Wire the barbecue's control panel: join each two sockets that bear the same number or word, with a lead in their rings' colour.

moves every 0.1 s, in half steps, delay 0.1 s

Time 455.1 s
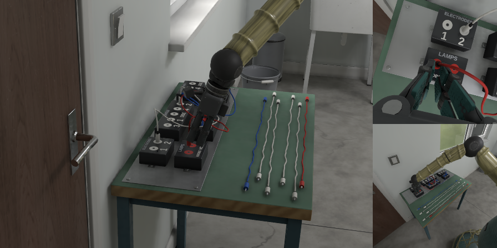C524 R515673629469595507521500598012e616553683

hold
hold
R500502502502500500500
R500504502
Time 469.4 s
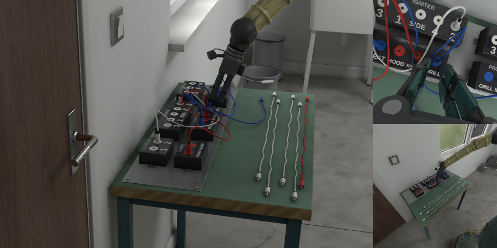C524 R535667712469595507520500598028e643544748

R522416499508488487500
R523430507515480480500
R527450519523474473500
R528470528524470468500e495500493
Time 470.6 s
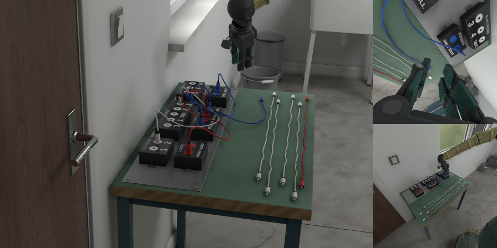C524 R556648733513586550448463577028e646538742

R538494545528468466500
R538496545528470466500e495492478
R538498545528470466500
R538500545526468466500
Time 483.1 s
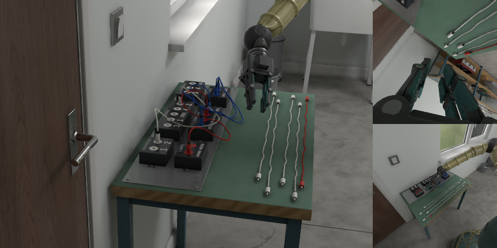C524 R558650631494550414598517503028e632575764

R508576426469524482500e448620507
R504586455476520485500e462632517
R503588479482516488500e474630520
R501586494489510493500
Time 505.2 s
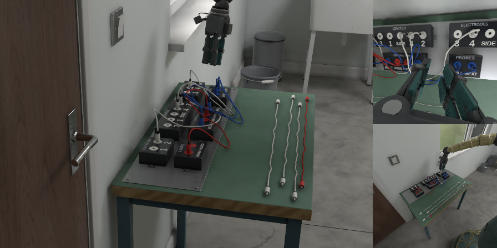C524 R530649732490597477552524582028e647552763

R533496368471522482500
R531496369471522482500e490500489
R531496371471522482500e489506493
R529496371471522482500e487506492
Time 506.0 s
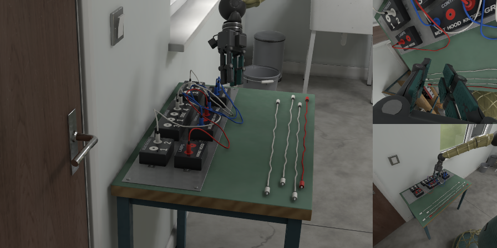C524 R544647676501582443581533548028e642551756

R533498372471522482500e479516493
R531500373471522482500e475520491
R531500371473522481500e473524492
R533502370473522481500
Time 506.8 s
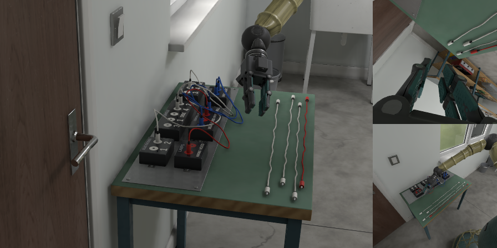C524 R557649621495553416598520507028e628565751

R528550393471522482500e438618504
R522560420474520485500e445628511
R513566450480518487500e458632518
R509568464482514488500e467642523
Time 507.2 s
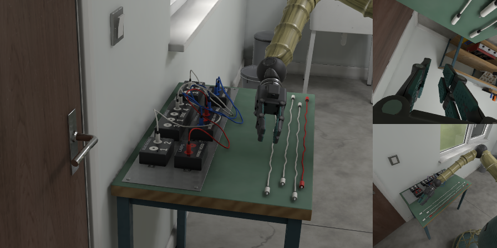C524 R562660601487538409599507489028e617589752

R505574479485510492500e477640525
R501580494491508495500e487630522
R502570502495504497500e494598515
R500548502e497558506
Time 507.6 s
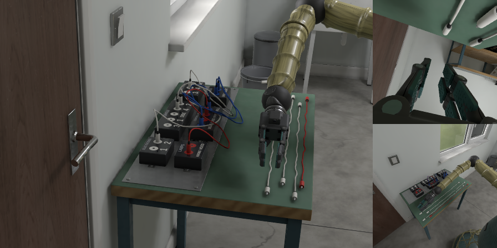C524 R563676598483532407598500482028e613614756

R502524500e498528500
R502508498e500510502
Re500502500
hold
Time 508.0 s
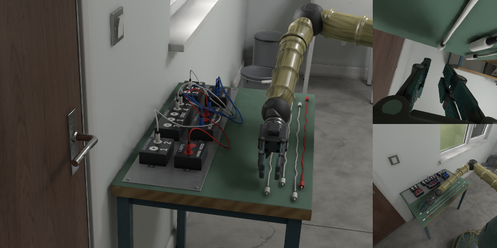C524 R563680598483531407598500482028e613618756

R500500498500500500492
R500506498
R500512498
R498518498
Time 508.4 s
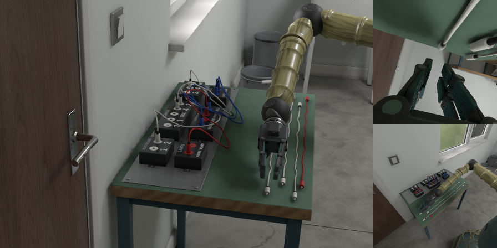C524 R563681598483531406598500482020e613619756

R497526496
R500530498
R500530500
R500524500
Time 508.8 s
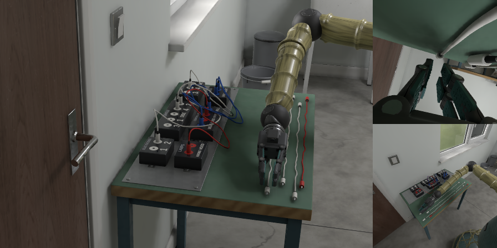C524 R563686597483531406598500482020e612624755

R500516500
R500508500
hold
hold
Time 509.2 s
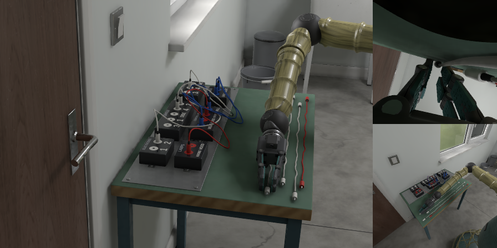C524 R563689597483531406598500482020e612626755

R502500500500500502490
R502500500500500502490
R500500500500500500481
hold
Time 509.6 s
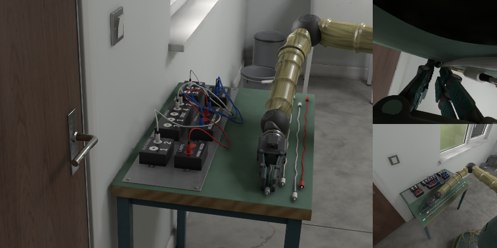C524 R563689597483531406598500482012e612627756

R500500498
hold
hold
hold
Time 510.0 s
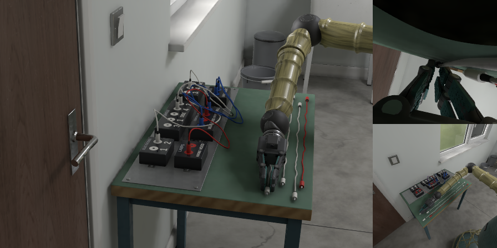C524 R563689597483531406598500482012e612627756

R500484500
R500462500
R498434500504498501500
R495414505509494505500
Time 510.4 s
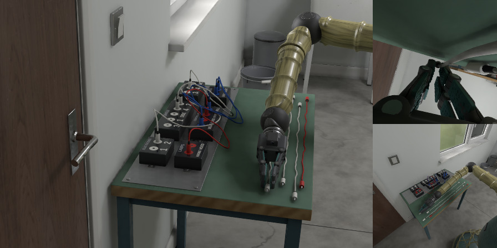C524 R563684597483531406598500482012e613619755

R484416514513490508500
R475426526515486510500e516352472
R470434534518486512500e523370473
R462438546522482513500e527370464
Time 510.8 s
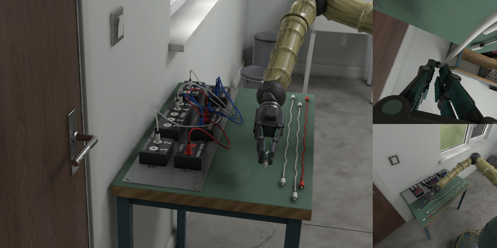C524 R559667602488538408599508490012e616589750

R453438555526480517500e532368451
R442442564531476518500e530376441
R434452576535472521500e526396440
R429466584537470523500e518420441
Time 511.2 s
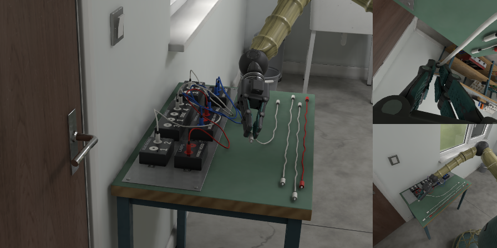C524 R548654615496555416597521509012e622564740

R429482584537472523500
R429490584537472523500
R431494584538470525500
R432496582538470525500
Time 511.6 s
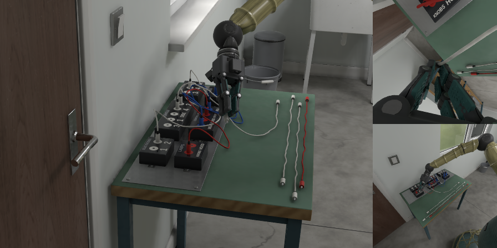C524 R532650634501575434587531537012e623554729

R432498582538470525500
R434498580537470523500
R436500577538470525500
R440502577538470525500e489500465
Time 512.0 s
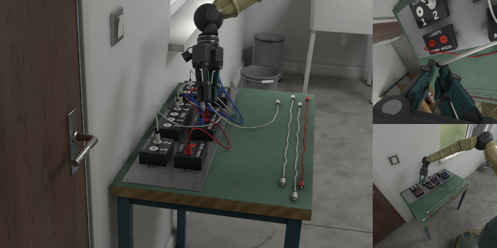C524 R518649652499590456570532564012e621553720

R441502575538470525500
R445502572538470525500
R449504568538470525500
R455512559538470525500
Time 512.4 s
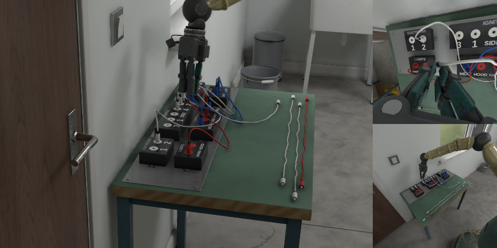C524 R506649668489597480548523585012e620552714

R462526550538470525500
R474546534535472521500
R490566514529476518500e493500465
R500578500520484513500
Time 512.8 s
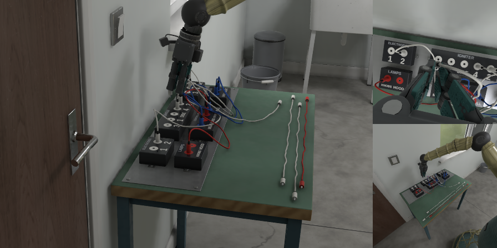C524 R499655678475597502526505596012e619551707

R502580498509492507500
R502568498
R502550498
R502530498
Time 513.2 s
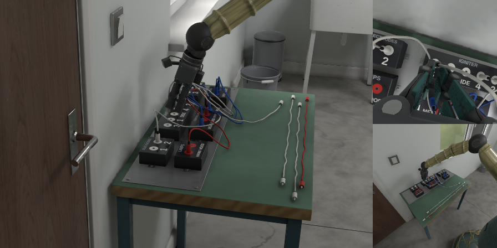C524 R499671678470595506521500598012e616555703

R502512498
hold
hold
hold
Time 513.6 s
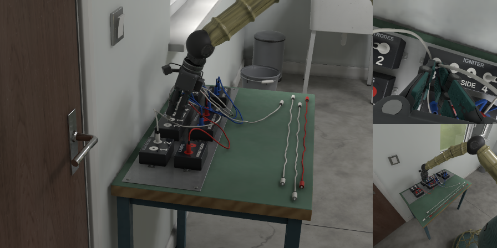C524 R499673678470595506521500598012e615556703

hold
R498500500502500502500
R498502500
R498508500504500501500
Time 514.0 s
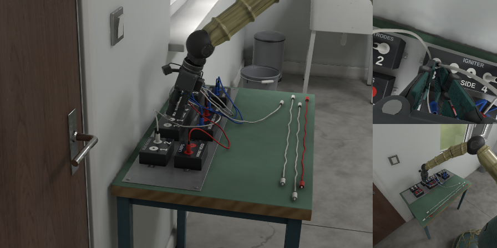C524 R499674678469595507521500598012e615556702

R498516502
R498520500
R500522500
R500524500
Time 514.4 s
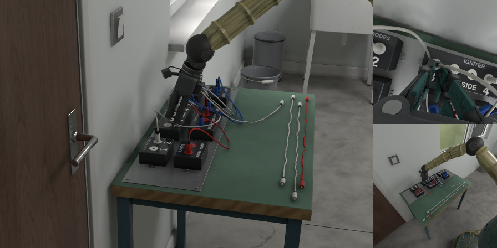C524 R498677678469595508521498598012e614557700

R500524500
R500528500e491516505
R500530500
R500526500
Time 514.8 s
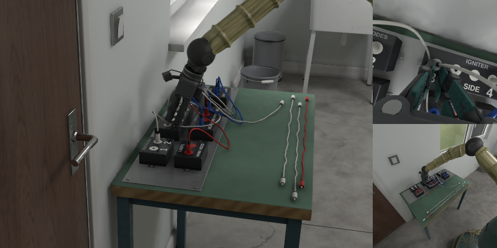C524 R498679678467594509521498598012e613558700

hold
R500516500
R500512500
R500504500
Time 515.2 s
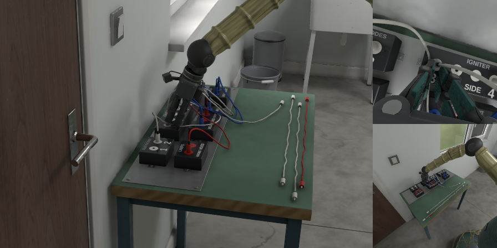C524 R498680678467594508521498598012e613558700

R500498500
R500496500
hold
hold
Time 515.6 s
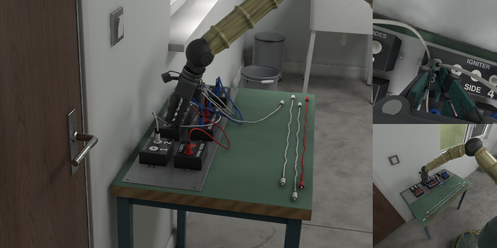C524 R498679678469595508521498598012e613559700

R500498500500500500516
hold
hold
hold
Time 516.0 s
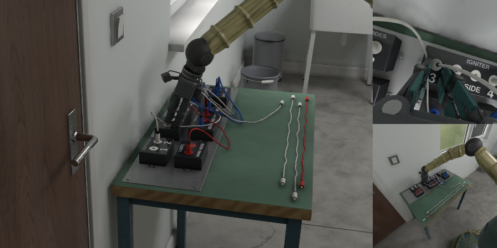C524 R498679678469595508521498598028e613559701

hold
hold
R506482497
R512460496
R518434496
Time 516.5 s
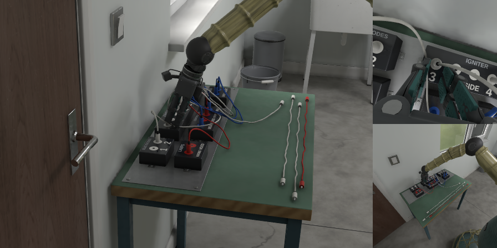C524 R499675678469595508521498598028e615556701

R520420495502498498500
R522412497505494493500e532460514
R524414501508490487500
R535430518513484476500
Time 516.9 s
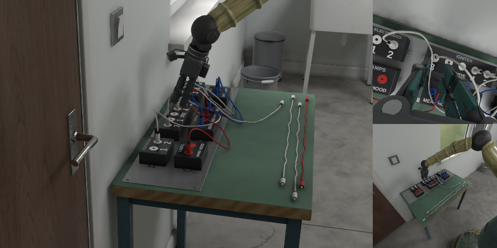C524 R504657677473596510517494598028e622547703

R549452532518476467500
R566474552521472463500
R578488566523472461500
R587494575523472461500e515486524
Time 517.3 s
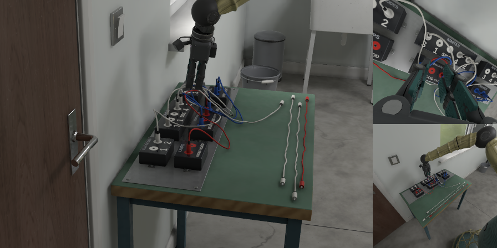C524 R517650688495598521494479597028e626543707

R591494578523472459500e518484526
R596494582525470458500e521482521
R598496582525470458500
R600494581525472460500
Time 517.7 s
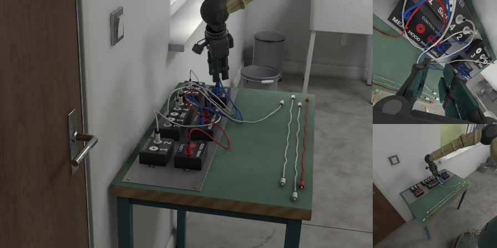C524 R538648705516591539465469588028e631539712

R600494583525472460500
R602496585525472458500e526478513
R600496583525472458500e524480513
R600498583523470459500e525478505
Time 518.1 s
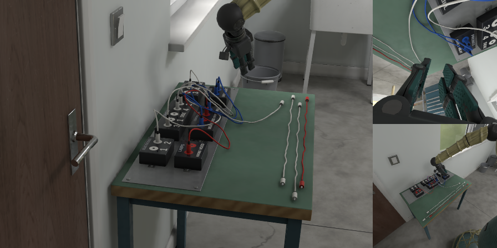C524 R560647723529576558438469572028e637533715

R600500579525470458500e522480499
R597506578525472460500e516486496
R593520576525472460500e507494491
R588542571523472459500e488508485
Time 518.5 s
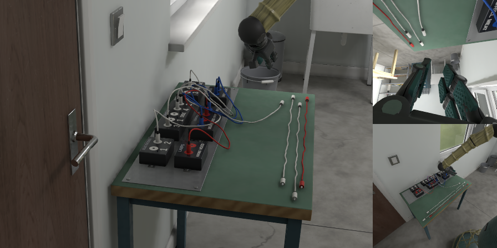C524 R580649740534555577417479551028e641529715

R579562562523472461500e465524482
R559580547521474465500e442544478
R538592529516478472500e428564473
R518594512511486480500e428570475
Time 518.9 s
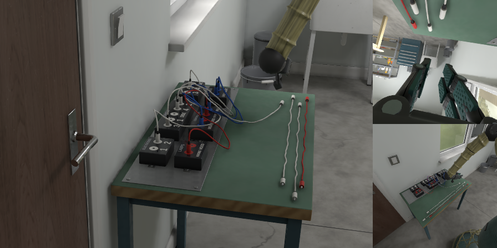C524 R593665751529534589405496532028e631538710

R504584501507494489500e437568484
R500564500e457550494
R500542500e476530499
R502520500e490514501
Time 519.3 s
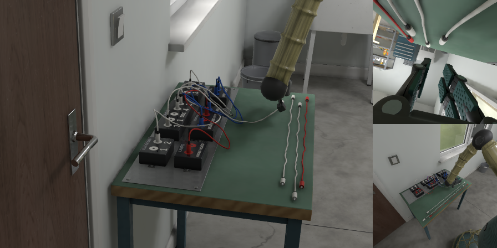C524 R594679751529530591405500530028e621549708

hold
hold
hold
R500506498500500500492
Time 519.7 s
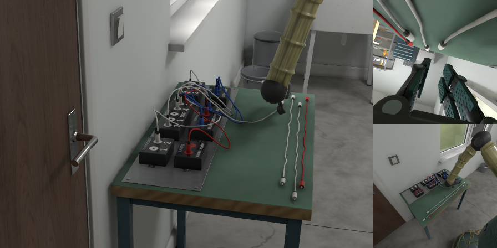C524 R594680751528530591405500530028e620550708

R500512498500502500500
R500520498
R500526500498504500500
R502530500
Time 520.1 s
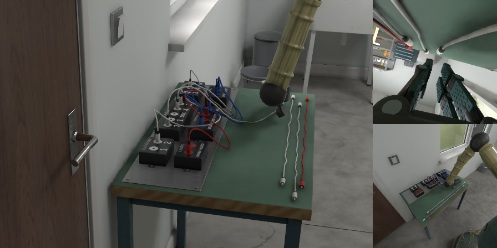C524 R594684751530531590405500532020e618553708

R500528500e485524506
R500522498e487520506
R500516498
hold
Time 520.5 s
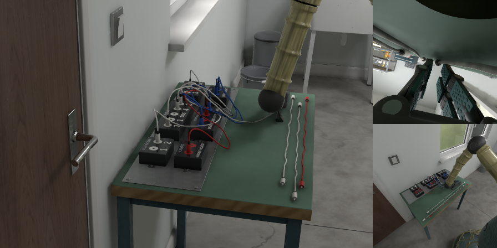C524 R594689751531531590405500532020e615557709

hold
hold
R500500500500500500480
hold
hold
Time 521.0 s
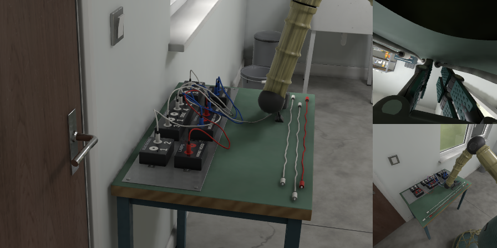C524 R594689751531531590405500532013e615558709

hold
hold
hold
R502482500
R500458500
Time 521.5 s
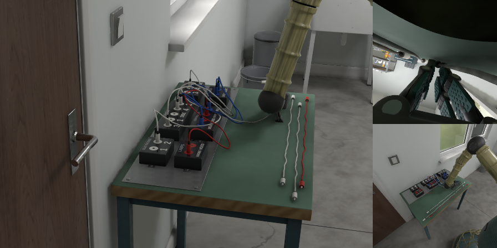C524 R594688751530531590405500532011e616556708

R496428501497504505500e544442512
R490406499495508511500e562426524
R468394502491516519500e571422533
R444394504483522526500e572432541
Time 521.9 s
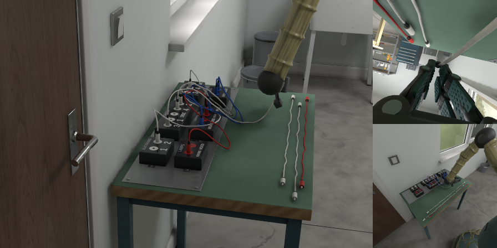C524 R591669751533538587408494538011e628542713

R422406503480526533500e561452548
R412424504479528537500e543476549
R406446505479530539500e525494547
R406466503479530539500e510508545
